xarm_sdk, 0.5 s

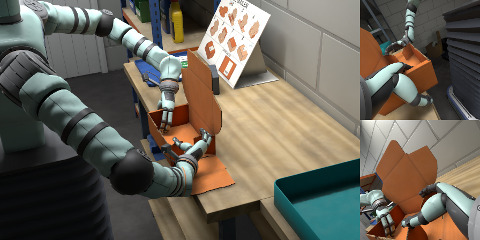R 425 -92 932, -4 100 -7, 99 5 12, 70, tips 19 -1 105, 18 82 105, 7 83 105. L 383 103 877, -40 -7 -91, -4 100 -6, 49, tips 12 -9 104, 18 -70 105, 4 -70 105. Base. Camera 106 -1246 1659, 22 85 -49, 96 -29 -7
right.set_servo_cartesian([424.7, -92.2, 932.3, 120.8, -82.2, 151.9])
right.set_gripper_position(741)
right.move_thumb(18.7, -0.7, 104.9)
right.move_index(18.3, 81.6, 105.1)
right.move_middle(7.2, 82.7, 105.0)
left.set_servo_cartesian([383.2, 103.1, 877.5, -176.2, -23.7, -179.1])
left.set_gripper_position(512)
left.move_thumb(12.4, -8.9, 104.2)
left.move_index(18.3, -70.3, 105.5)
left.move_middle(3.8, -69.8, 105.4)
base.move(0.0, 0.0, 0.0)

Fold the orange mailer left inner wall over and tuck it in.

right.set_servo_cartesian([425.5, -94.6, 930.4, 123.8, -82.6, 148.8])
right.set_gripper_position(763)
right.move_thumb(12.7, -3.1, 104.4)
right.move_index(18.2, 81.7, 105.1)
right.move_middle(3.1, 82.6, 105.0)
left.set_servo_cartesian([381.4, 104.2, 902.3, -173.8, -17.6, -179.5])
left.set_gripper_position(524)
left.move_thumb(12.5, -8.6, 104.2)
left.move_index(18.2, -69.7, 104.9)
left.move_middle(2.8, -70.8, 105.4)
